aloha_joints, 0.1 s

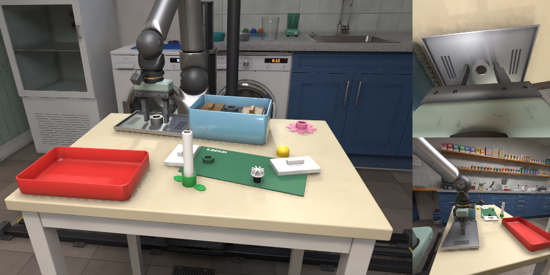R joints -15 0 -26 129 0 50 -3, 375 -60 26, 0 0 -100, -13 -99 0, 56. Torso joints 321. Camera 1230 224 360, -90 -13 -41, -14 99 -1
[-0.268, 0.005, -0.447, 2.260, 0.004, 0.880, -0.047, 0.51, 0.321]

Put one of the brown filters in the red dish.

[-0.271, -0.018, -0.442, 2.246, -0.009, 0.915, -0.032, 0.51, 0.321]
